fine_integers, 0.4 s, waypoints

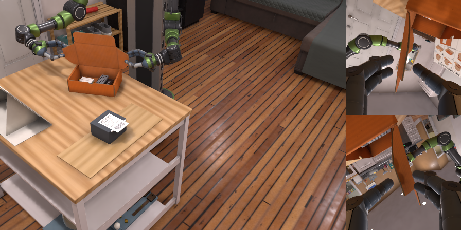R 602 -234 173, -24 97 -10, -90 -18 41, 32, tips 0 -25 146, 12 23 147, -12 25 147. L 551 115 174, -4 -99 -10, 96 -2 -27, 32, tips 0 24 146, 12 -25 146, -12 -24 147. Base. Camera 1998 661 1051, -76 -15 -63, -24 97 6
60180,-23401,17328,-12678,15183,16006,3212,0,-2525,14550,1152,2331,14694,-1151,2461,14680,55055,11490,17411,11678,14710,-13817,3172,0,2416,14572,1152,-2483,14644,-1151,-2449,14657,0,0,0

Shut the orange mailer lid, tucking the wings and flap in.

60169,-22850,17266,-12780,15054,16062,1715,0,-1739,14549,1152,1396,14696,-1151,1685,14679,55088,10983,17329,11766,14585,-13924,1615,0,1480,14572,1151,-1708,14643,-1152,-1672,14656,8,4,0
